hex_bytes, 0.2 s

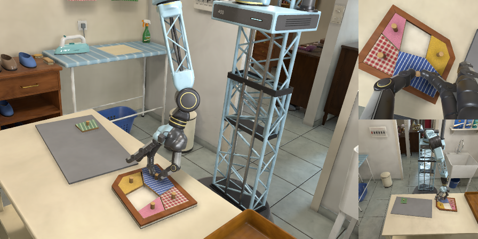R -27 648 933, -30 92 -26, -85 -14 51, 10, tips 0 -18 176, 30 107 171, 0 15 179, -30 104 172. Camera 702, 3 43 90, 100 -7 0

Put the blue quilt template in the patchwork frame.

7E780082C86881E832FFF800800800800800800800800800800800800
